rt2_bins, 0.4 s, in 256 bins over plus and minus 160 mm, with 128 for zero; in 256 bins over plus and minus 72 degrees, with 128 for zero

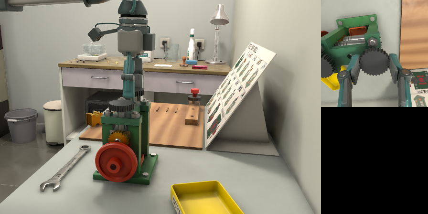R 778 97 179, 0 0 -100, 8 100 0, 48. Base. Camera 931 -569 336, -13 95 -28, 99 14 3

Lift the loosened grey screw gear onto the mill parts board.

0 128 128 132 128 128 128 152 128 128 128
